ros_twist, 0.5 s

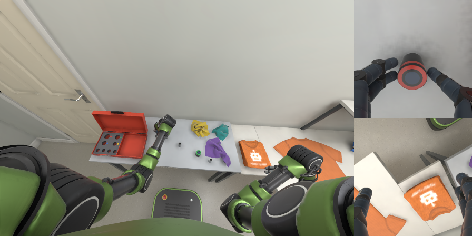R 266 -540 194, 0 0 -100, 42 91 0, 126, tips 0 -75 146, 12 74 147, -12 74 147. L 541 163 39, 0 0 -100, 27 96 0, 45, tips 0 31 146, 12 -31 147, -12 -31 147. Base. Camera 106 5 881, 59 5 -81, 8 -100 0

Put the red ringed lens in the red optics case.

right_twist: {linear: {x: 0.000, y: 0.000, z: 0.000}, angular: {x: 0.00, y: 0.00, z: 0.00}}
right_gripper: {position: 0.126}
right_thumb: {thumb_x: 0.000, thumb_y: 0.000, thumb_z: 0.000}
right_index: {index_x: 0.000, index_y: 0.000, index_z: 0.000}
right_middle: {middle_x: 0.000, middle_y: 0.000, middle_z: 0.000}
left_twist: {linear: {x: 0.000, y: 0.000, z: 0.000}, angular: {x: 0.00, y: 0.00, z: 0.00}}
left_gripper: {position: 0.019}
left_thumb: {thumb_x: 0.000, thumb_y: -0.029, thumb_z: -0.008}
left_index: {index_x: 0.000, index_y: 0.023, index_z: -0.005}
left_middle: {middle_x: 0.000, middle_y: 0.022, middle_z: -0.005}
cmd_vel: {linear: {x: 0.000, y: 0.000}, angular: {z: 0.000}}
